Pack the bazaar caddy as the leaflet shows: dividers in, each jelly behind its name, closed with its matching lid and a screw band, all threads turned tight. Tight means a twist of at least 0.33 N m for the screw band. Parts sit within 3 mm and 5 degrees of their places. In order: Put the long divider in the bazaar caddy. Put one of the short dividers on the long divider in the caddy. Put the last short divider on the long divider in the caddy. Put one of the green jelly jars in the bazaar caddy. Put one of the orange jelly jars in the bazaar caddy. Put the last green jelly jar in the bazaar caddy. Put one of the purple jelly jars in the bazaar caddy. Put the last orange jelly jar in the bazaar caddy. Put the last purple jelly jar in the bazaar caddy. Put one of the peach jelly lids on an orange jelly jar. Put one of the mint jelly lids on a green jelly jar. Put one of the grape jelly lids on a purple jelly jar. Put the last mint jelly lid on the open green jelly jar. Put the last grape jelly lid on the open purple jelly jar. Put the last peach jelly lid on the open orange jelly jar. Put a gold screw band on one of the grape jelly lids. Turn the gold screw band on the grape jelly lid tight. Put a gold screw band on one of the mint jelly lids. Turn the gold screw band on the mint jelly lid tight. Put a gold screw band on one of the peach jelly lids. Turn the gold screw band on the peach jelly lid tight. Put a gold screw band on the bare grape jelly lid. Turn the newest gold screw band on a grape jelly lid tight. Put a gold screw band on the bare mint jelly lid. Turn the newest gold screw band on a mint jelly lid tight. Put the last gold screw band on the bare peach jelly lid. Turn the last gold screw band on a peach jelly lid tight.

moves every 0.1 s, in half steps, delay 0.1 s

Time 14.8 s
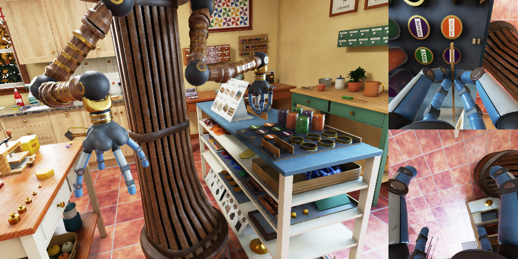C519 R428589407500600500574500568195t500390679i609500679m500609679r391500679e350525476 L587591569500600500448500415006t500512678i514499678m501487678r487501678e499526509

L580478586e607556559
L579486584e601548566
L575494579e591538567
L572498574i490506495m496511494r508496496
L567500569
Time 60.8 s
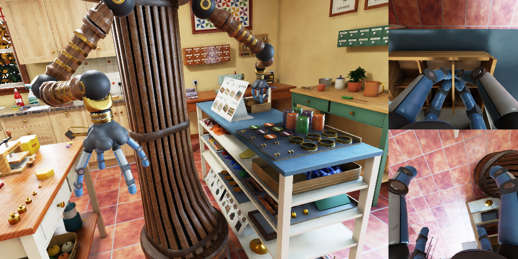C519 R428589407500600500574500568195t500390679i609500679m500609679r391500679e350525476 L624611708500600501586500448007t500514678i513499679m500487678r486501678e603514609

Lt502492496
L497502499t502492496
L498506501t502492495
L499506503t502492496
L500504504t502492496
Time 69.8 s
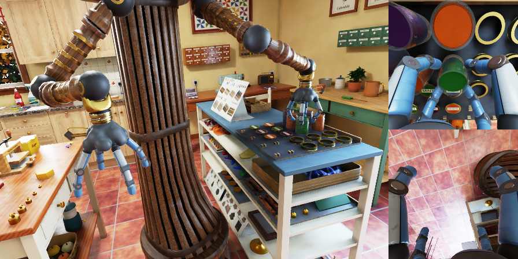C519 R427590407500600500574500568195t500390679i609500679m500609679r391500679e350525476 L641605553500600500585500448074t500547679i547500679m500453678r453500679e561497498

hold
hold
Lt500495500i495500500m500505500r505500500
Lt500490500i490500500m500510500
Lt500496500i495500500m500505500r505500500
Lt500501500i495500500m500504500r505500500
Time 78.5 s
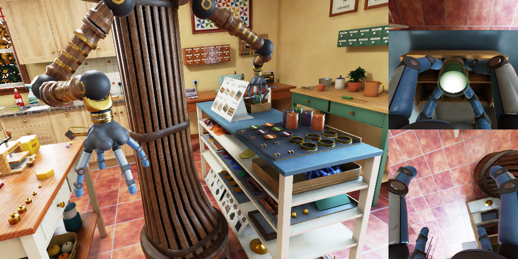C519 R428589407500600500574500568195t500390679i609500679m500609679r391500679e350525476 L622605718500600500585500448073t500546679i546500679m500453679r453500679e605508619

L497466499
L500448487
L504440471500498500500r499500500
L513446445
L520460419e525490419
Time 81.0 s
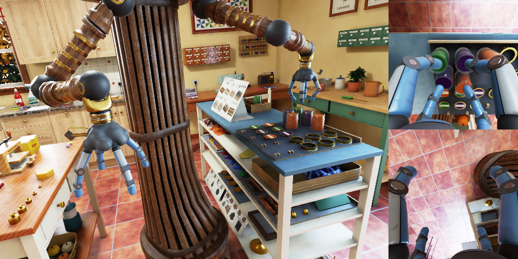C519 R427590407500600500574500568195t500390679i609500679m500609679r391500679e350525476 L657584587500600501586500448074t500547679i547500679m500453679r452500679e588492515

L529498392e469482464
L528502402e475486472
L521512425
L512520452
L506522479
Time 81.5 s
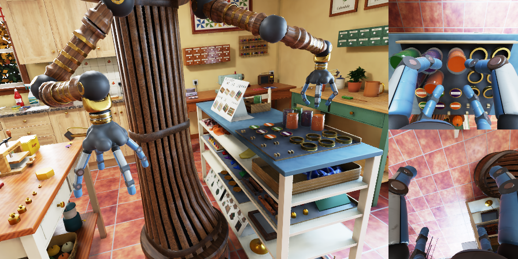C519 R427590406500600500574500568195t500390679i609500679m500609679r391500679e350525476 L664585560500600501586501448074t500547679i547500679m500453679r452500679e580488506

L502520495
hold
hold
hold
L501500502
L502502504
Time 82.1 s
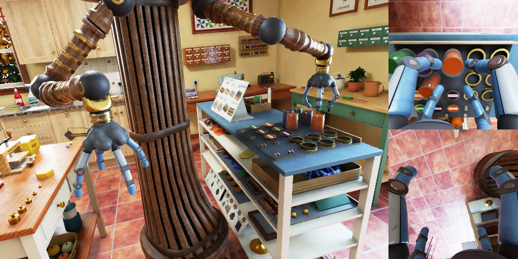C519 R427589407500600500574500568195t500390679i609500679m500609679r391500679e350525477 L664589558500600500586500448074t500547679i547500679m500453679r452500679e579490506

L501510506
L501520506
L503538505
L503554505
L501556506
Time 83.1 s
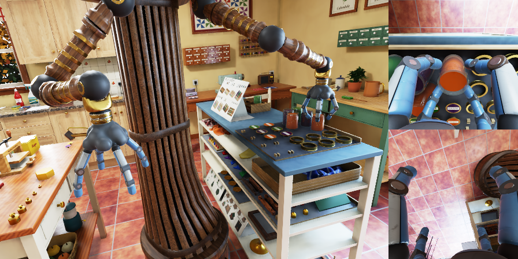C519 R427589407500600500574500568195t500390679i609500679m500609679r391500679e350525477 L665605559500600500585500448074t500547679i547500679m500453679r452500679e580497511

hold
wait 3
L500500504
L501500506
hold
hold
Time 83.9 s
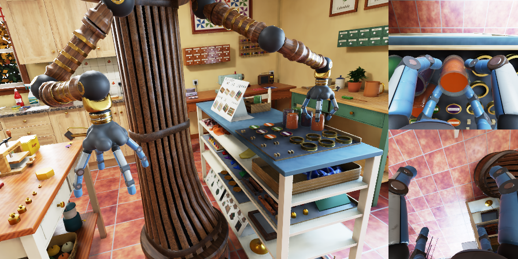C519 R427589407500600500574500568195t500390679i609500679m500609679r391500679e350525477 L665605560500600500586500448074t500547679i547500679m500453679r452500679e580498512

hold
Lt500495500i495500500m500505500r506500500
hold
Lt500495500i495500500m500505500r506500500
Lt500495500i495500500m500505500r501500500
Lt500500499i495500500m500505500
Lt500495498i494500498m500507498r509500497
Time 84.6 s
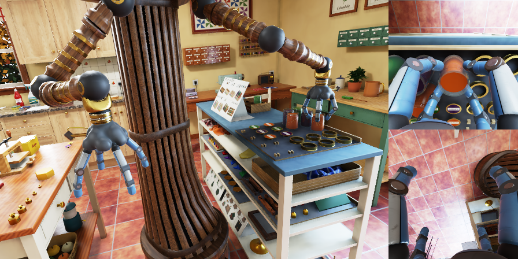C519 R427590407500600500574500568195t500390679i609500679m500609679r391500679e350525477 L665605560500600500585500448065t500542680i541500679m500458680r455500680e581498512

Lt500487495i484500493m500517493r521500492
L501500502t500479492i475500488m500527487r531500487
Lt500479491i473500487m500528486r532501486
hold
Lm499528487
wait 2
L499484503
L499464503
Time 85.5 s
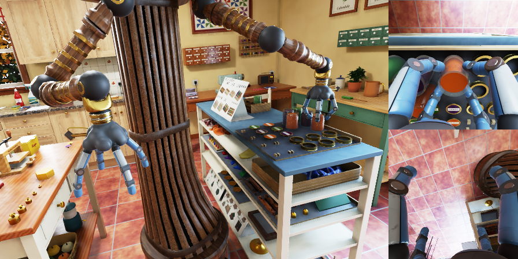C519 R427589407500600500574500568195t500390679i609500679m500609679r391500679e350525477 L665605560500600500585500448061t500541679i539500678m500460678r458499679e581498512

L498434505
L496406511
L493394526e508452480
L488400544e514452487
L482424567e521470503
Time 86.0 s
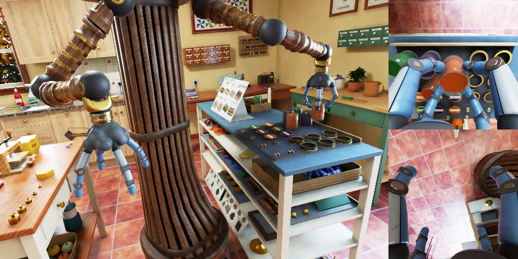C519 R427589407500600500574500568195t500390679i609500679m500609679r391500679e350525477 L664587562501600500585500448061t500541679i539500678m500460678r458499679e580490507

L475452590m498528487r531502486e528486517
L473478609e536504533
L469492618e539514543
L466498621e540518549
L466498621e543518555
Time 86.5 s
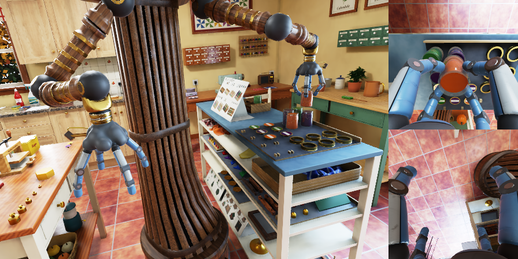C519 R427589407500600500574500568195t500390679i609500679m500609679r391500679e350525477 L658575587500600500585500448061t500541679i539500678m500460678r458499679e588487512

L466498621e542520559
L465496620e542518564
L465498620e542516568
L465502620e541518575
L465504620e539520579
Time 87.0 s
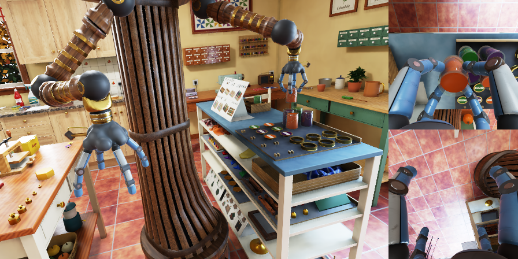C519 R428589407500600500574500568195t500390679i609500679m500609679r391500679e350525477 L649576620500600500585500448061t500541679i539500678m500460678r458499679e600492529

L465506620e535520585
L465506620e532518589
L465506620e530516592
L464506618i474500488m497528487r531503486e525516597
L464504618e521512597
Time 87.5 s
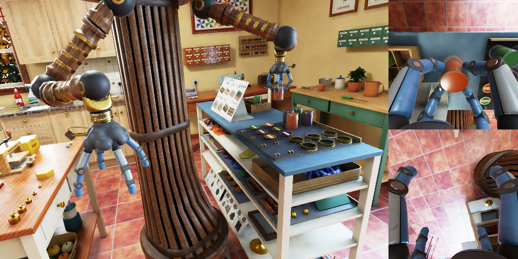C519 R428589407500600500574500568195t500390679i609500679m500609679r391500679e350525476 L640578653500600500585500448061t500541679i539500678m500460678r458499679e610497555

L464504618e516510601
L464506618e513508603
L466506612e506506599
L468510603e499506594
L474518579e494508574
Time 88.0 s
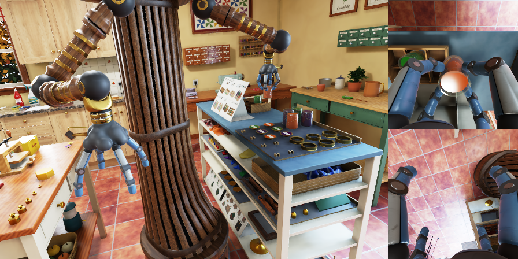C519 R428589407500600500574500568195t500390679i609500679m500609679r391500679e350525476 L630581686499600499585500448061t500541679i539500678m499460678r458500679e615500584

L482524554e492512551
L491520527e494510523
L496514506e496508506
L497506499e497504499
hold
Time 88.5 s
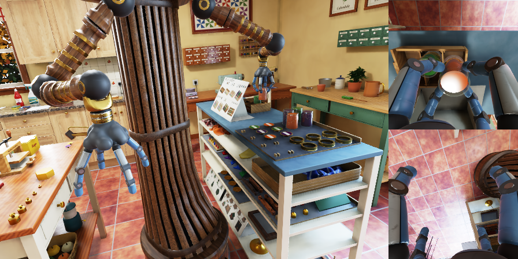C519 R428589407500600500574500568195t500390679i609500679m500609679r391500679e350525476 L627588699500600500585500448061t500541679i539500678m499460678r458500679e613502597

hold
hold
hold
Li475501489
L496494497
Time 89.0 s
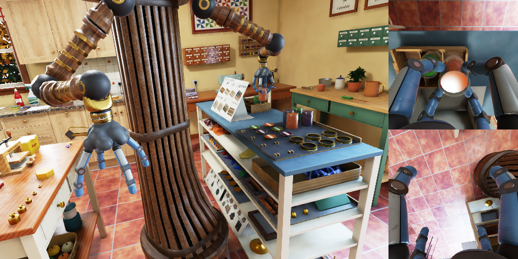C519 R428589407500600500574500568195t500390679i609500679m500609679r391500679e350525476 L627588699500600500586500448061t500541679i539500678m499460678r458500679e613502597

L496494495
hold
hold
hold
L496502502
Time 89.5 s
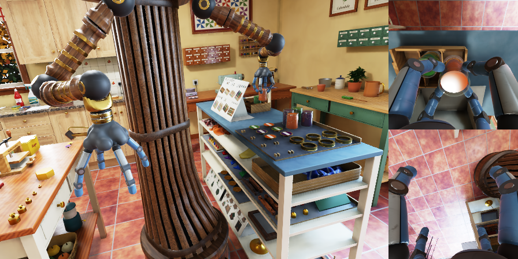C519 R428589407500600500574500568195t500390679i609500679m500609679r391500679e350525476 L627588698500600500585500448061t500541679i539500678m499460678r458500679e613502596

L496512502
L496528502
L496540502
L496546500
L497546499
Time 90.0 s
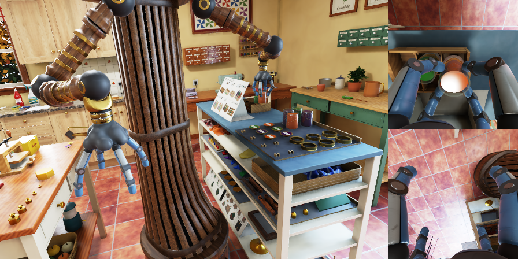C519 R428589407500600500574500568195t500390679i609500679m500609679r391500679e350525476 L626596699500600500586500448061t500541679i539500678m499460678r458500679e611505598

L497536499
L498524501e495508504
L497514499e499502503
L496506500e501502502
L496500500i476502489
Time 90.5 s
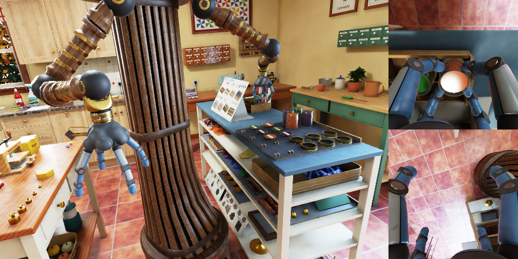C519 R428589407500600500574500568195t500390679i609500679m500609679r391500679e350525476 L627605699500600500586500448061t500541679i539500678m499460678r458500679e608509600

hold
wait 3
L498500501t500489496i487501495m499514494r516501494
Lt500501500i499500500m500501500r501500500
L497498499i501500500m500499500r499500500
Lt500501500i501500500m500499500r499500500
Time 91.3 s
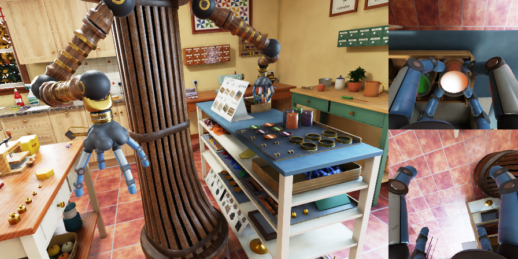C519 R428589407500600500574500568195t500390679i609500679m500609679r391500679e350525476 L626605699500600500586500448064t500543679i540500678m499459679r456500679e608509600

Lt500501500i502500500m500498500r499500500
Lt500502500i502500500m500498500r498500500
Lt500504500i503500500m500497500r497500500
Lt500502500
Li503500500m500498500r499500500
Li503500500m500498500
hold
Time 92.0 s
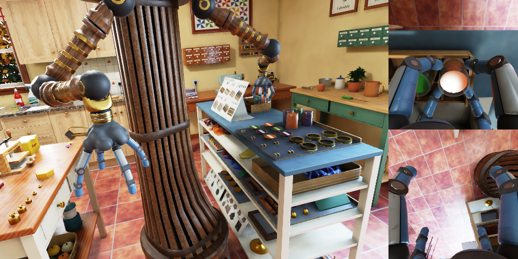C519 R428589407500600500574500568195t500390679i609500679m500609679r391500679e350525476 L626605699500600500585500448072t500546679i545500679m500454679r452500679e608509600

hold
Lt500501500
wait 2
L496482502i501500500
L497466499
L502448486500498500500
L507438470
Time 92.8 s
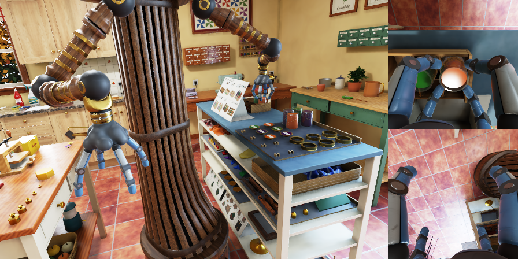C519 R428589407500600500574500568195t500390679i609500679m500609679r391500679e350525476 L626601698500600500586500448074t500547679i547500679m500453679r452500679e609508599

L515444444500498500500e517474440
L521458416498496501500
L528474397498494501500
L531484387498494501500
L531488382499494503500e492486393
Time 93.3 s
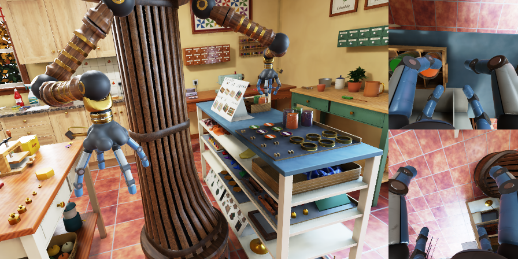C519 R428589407500600500574500568195t500390679i609500679m500609679r391500679e350525476 L633589677501600500588500452074t500547679i547500679m500453679r452500679e612503580

L531488382499494503500e488480394
L532488384498494501500e484480399
L532488384498494501500e479480403
L530490385498494501500e475478408
L533488386498494501500e472474411
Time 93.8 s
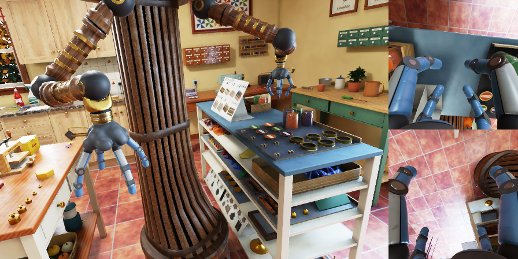C519 R428589407500600500574500568195t500390679i609500679m500609679r391500679e350525476 L642586644500600501590500457074t500547679i547500679m500453679r452500679e608499551

L532490384498494501500e470474417
L532490384498494501500e467474420
L531492391500496500500e465476428
L528496399500496500500
L520508423498496501500
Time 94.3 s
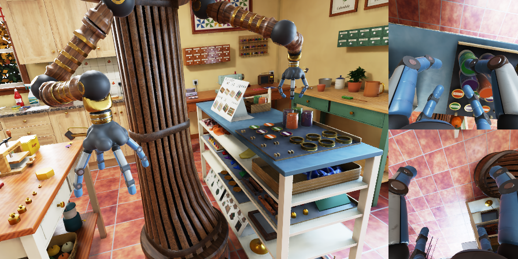C519 R428589407500600500574500568195t500390679i609500679m500609679r391500679e350525476 L651584613500600501593500462074t500547679i547500679m500453679r452500679e599492528

L513520449
L508522476
L504520494
hold
L499502503
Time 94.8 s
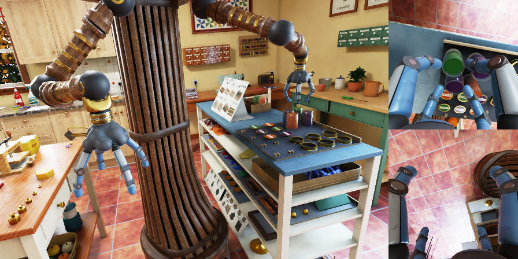C519 R427589407500600500574500568195t500390679i609500679m500609679r391500679e350525476 L654589603500600500593501463074t500547679i547500679m500453679r452500679e594492522

hold
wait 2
L499500503
L500502504
L501502506
hold
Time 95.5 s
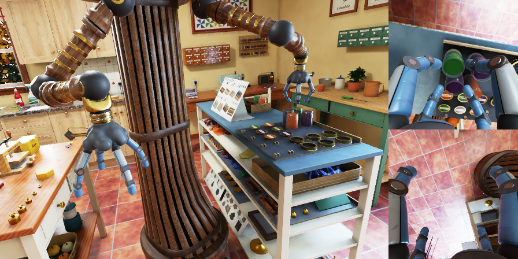C519 R427589407500600500574500568195t500390679i609500679m500609679r391500679e350525476 L654589603500600500593500463074t500547679i547500679m500453679r452500679e594492522

hold
hold
L500510500500498500500
L500522500
L499538503
L499552503
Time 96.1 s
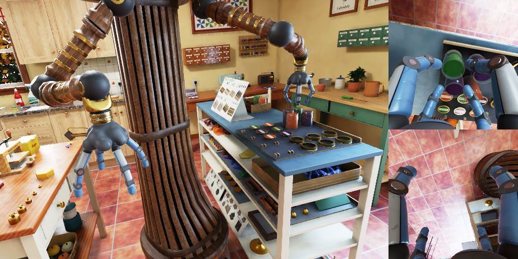C519 R427589407500600500574500568195t500390679i609500679m500609679r391500679e350525476 L654591603500600500593501464074t500547679i547500679m500453679r452500679e594494523

L499554503e497522513
L499546503e499516512
L498532501
L499518503
L499506503
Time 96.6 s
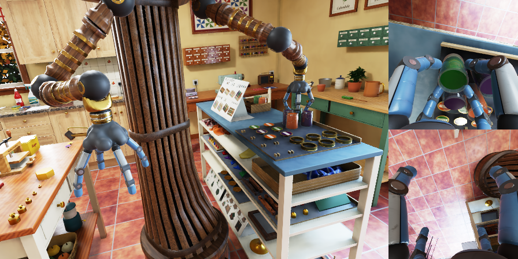C519 R428589407500600500574500568195t500390679i609500679m500609679r391500679e350525476 L654604603499600500593501464074t500547679i547500679m500453679r452500679e594499526

hold
hold
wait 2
L500498500
hold
hold
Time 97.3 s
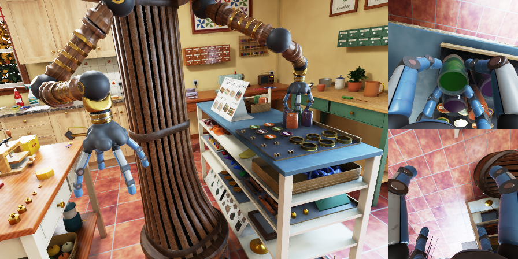C519 R427589407500600500574500568195t500390679i609500679m500609679r391500679e350525476 L654605603500600500593500464074t500547679i547500679m500453679r452500679e593500526

hold
Lt500495500i495500500m500505500r506500499
Li490500500
Lt500495500i495500500m500505500r506500500
Lt500495500i499500500m500505500r505500500
Lt500498500i501500500m500501500r505500500
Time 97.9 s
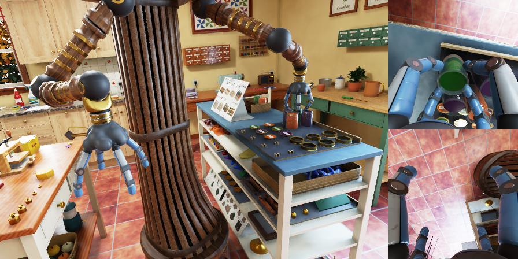C519 R428589407500600500574500568195t500390679i609500679m500609679r391500679e350525476 L654605603500600500593500464064t500542679i543500679m500458679r458500679e593499526

Lt500493497i488500496m500511496r510500496
Lt500486494i476500491m500522491r520500492
Lt500480491i469500486m500529487r526500487
Lr527500487
Lm501528487
hold
Li470500486
hold
L499490503
L499476503
L499450503
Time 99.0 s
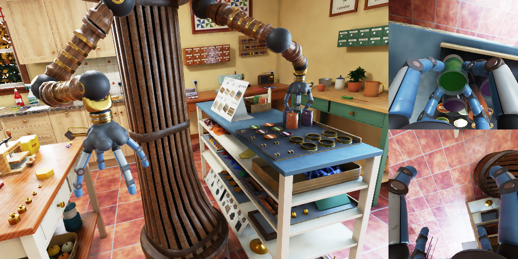C519 R428589407500600500574500568195t500390679i609500679m500609679r391500679e350525476 L654604603500600500593500464060t500540678i541500679m500460678r461500678e593499526

L498420501
L495398504e511450477
L492392515e514450482
L484410535500502500500e517464498
L472440561e525480519
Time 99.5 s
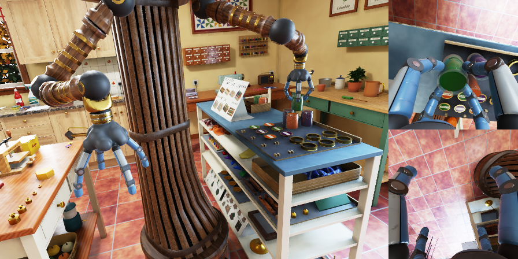C519 R428589407500600500574500568195t500390679i609500679m500609679r391500679e350525476 L653583604500600500593500464060t500540678i541500679m500460678r461500678e595490521

L460468586499504503500e530500539
L452486606499506503500e534514557
L447496615500504500500e534520566
L447498615500504500500e533522573
L446496613500504500500e533520577
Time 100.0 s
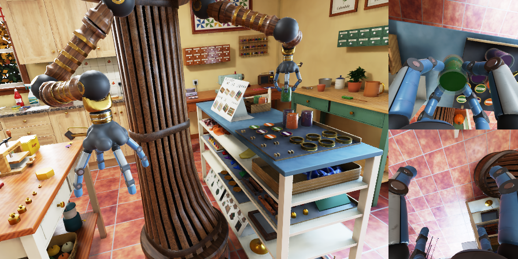C519 R428589407500600500574500568195t500390679i609500679m500609679r391500679e350525477 L642575627500600500592500460060t500540678i541500679m500460678r461500678e603490533

L446496611500504500500e531520581
L446496611502506499500e526522585
L446496611502506499500e523520589
L446498611501504502500e520518595
L446496613501504502500e517516599
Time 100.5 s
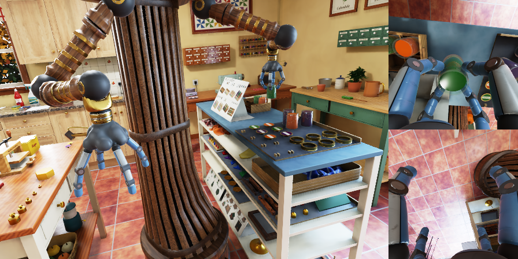C519 R428589407500600500574500568195t500390679i609500679m500609679r391500679e350525476 L628575658500600500590500456060t500540678i541500679m500460678r461500678e612496557

L444496612502504499500e512514601
L444496612502504499500e507512601
L446496611502506499500e503508606
L445496610502506499500e497508606
L448504603502504499500e491508600
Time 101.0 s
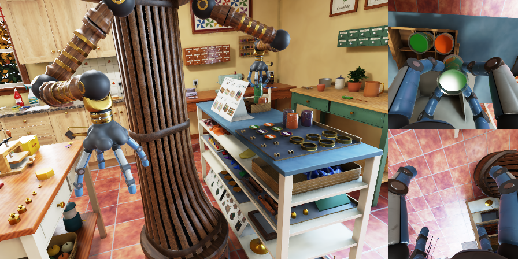C519 R428589407500600500574500568195t500390679i609500679m500609679r391500679e350525476 L614575690499600500587500451060t500540678i541500679m500460678r461500678e615499587

L454516592502504499500e486510589
L464532571e482514569
L477544545e481518543
L487542520e485518519
L494530505504502498500i470499486m502528486
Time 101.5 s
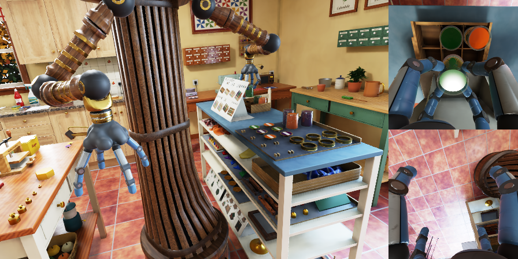C519 R428589407500600500574500568195t500390679i609500679m500609679r391500679e350525476 L603582712499600499586500449060t500540678i541500679m500460678r461500678e611503610

L499514498
hold
hold
hold
hold
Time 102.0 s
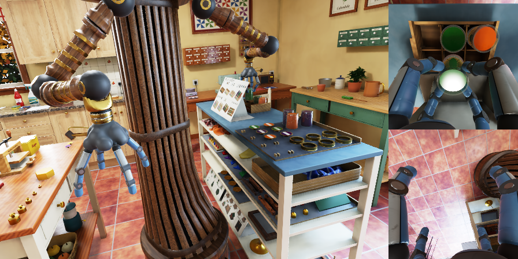C519 R428589407500600500574500568195t500390679i609500679m500609679r391500679e350525476 L603587713500600501585500448060t500540678i541500679m500460678r461500678e609505610

hold
hold
L495494498
hold
hold
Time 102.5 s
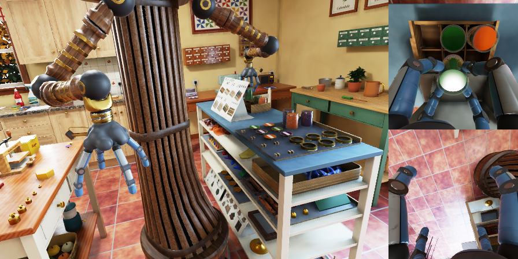C519 R428589407500600500574500568195t500390679i609500679m500609679r391500679e350525476 L603587713500600501585500448060t500540678i541500679m500460678r461500678e609505610

hold
L496504500
L497514499
L497528499
L497540499
L497548499
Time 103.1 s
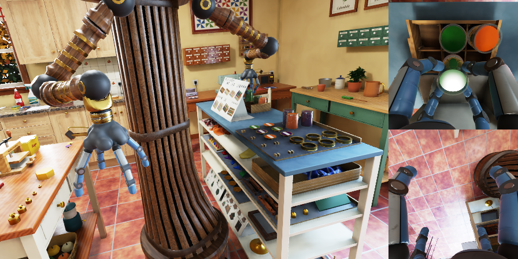C519 R428589407500600500574500568195t500390679i609500679m500609679r391500679e350525476 L603591713500600500585500448060t500540678i541500679m500460678r461500678e608507610

L497546499499500498500
L496536500
L496526502e495506504
L497516499e499502503
L497506499e498502501
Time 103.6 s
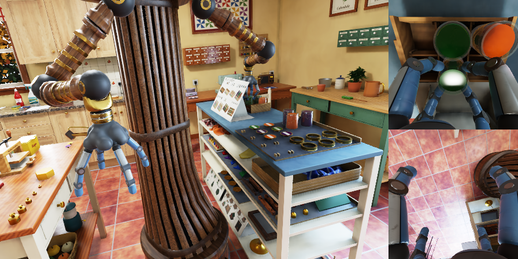C519 R428589407500600500574500568195t500390679i609500679m500609679r391500679e350525476 L602604713500600500586500448060t500540678i541500679m500460678r461500678e605511611

Le499500498
L496498500
hold
hold
L496500502t500490496i484499494m501515494r514500494
Lt500499500i499500500m500501500r501500500
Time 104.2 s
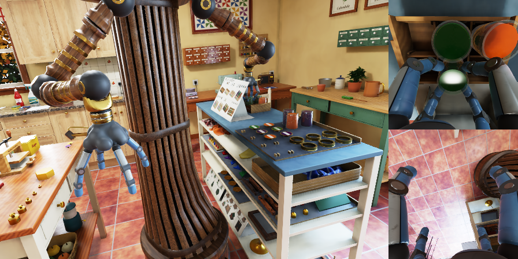C519 R428589407500600500574500568195t500390679i609500679m500609679r391500679e350525476 L603605713500600500586500448060t500540678i541500679m500460678r461500678e605512611

Lt500501500i501500500m500499500r499500500
Lt500501500i501500500m500499500r499500500
Lt500502500i501500500m500498500r498500500
Lt500502500i502500500m500498500r498500500
Lt500504500i504500500m500496500r496500500
L497498499m500497500r497500500
Lt500501500i502500500
Lm500499500r498500500
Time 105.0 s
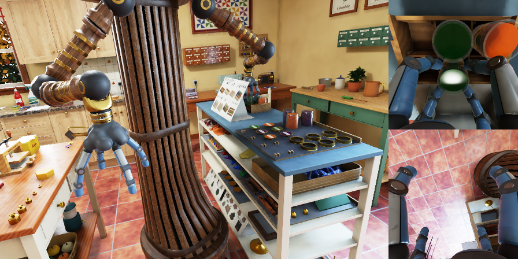C519 R428589407500600500574500568195t500390679i609500679m500609679r391500679e350525476 L602605713500600500586500448072t500546679i546501679m500455679r455500679e604512611

Lt500500499m500499500
Lt500501500i500499500
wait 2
L498484501i501500500m500499500r499500500
L497468499
L501450488
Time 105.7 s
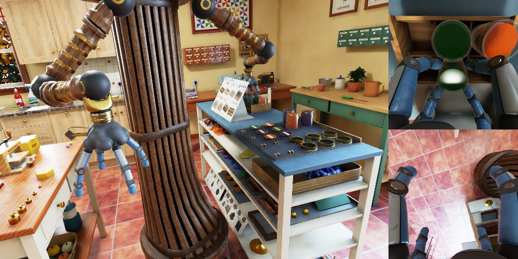C519 R428589407500600500574500568195t500390679i609500679m500609679r391500679e350525476 L602604712500600500586500448074t500547679i547500679m500453679r453500679e605511611

L506442472500502500500
L516448446500506500500e523482442
L520462419498508501500e520488419
L527476400498508501500e513496400
L532486388498508501500e504498391
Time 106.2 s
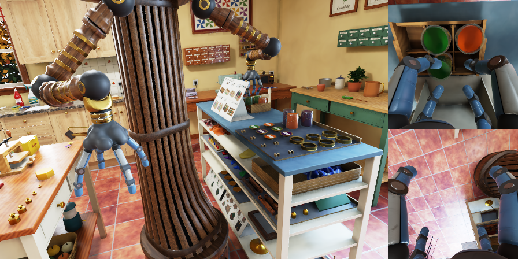C519 R428589407500600500574500568195t500390679i609500679m500609679r391500679e350525476 L606591701501600501584500445074t500547679i547500679m500453679r453500679e610507598

L533490386498510501500e498496387
L531490387498510501500e492494388
L531492387498510501500e486492391
L533492386498510501500e482488391
L532492384496510502500e477486393
